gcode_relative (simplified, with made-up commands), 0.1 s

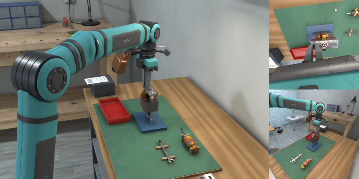R 555 472 189, 0 1 -100, 16 -99 -1, 9. Camera 218 -686 728, 21 88 -43, 97 -24 -1

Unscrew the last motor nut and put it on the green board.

G91 G1 X-0.1 Y0.1 Z0.0 A-0.3 B-0.3 C2.8 S0.1
